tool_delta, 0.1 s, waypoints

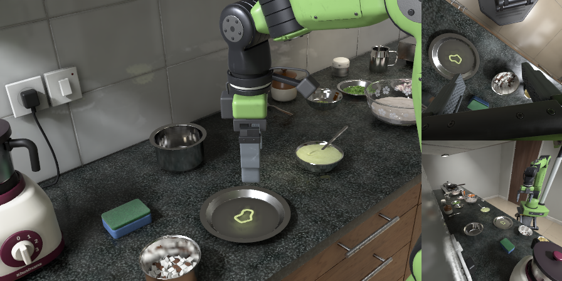R 43 394 648, 0 100 0, -12 0 -99, 94. Camera 1508, -3 48 88, 100 7 0

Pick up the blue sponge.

R489496505498497512500
